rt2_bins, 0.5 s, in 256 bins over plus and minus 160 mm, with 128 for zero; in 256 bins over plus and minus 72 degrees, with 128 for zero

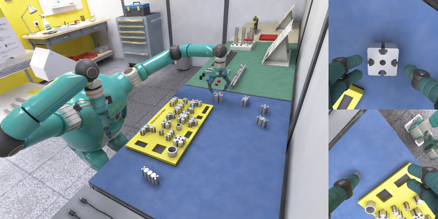R 356 -218 211, 0 1 -100, -79 62 0, 67, tips 0 -43 146, 12 41 147, -12 41 147. L 577 459 74, 0 1 -100, 89 45 0, 58, tips 0 38 145, 12 -37 146, -12 -37 146. Base. Camera 882 -592 655, -47 69 -55, 86 50 -11

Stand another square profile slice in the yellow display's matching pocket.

0 128 128 128 128 128 128 118 128 128 128 128 128 128 128 128 128 129 127 103 128 128 129 137 128 128 128 128 128 128 128 128 128 128 128 128
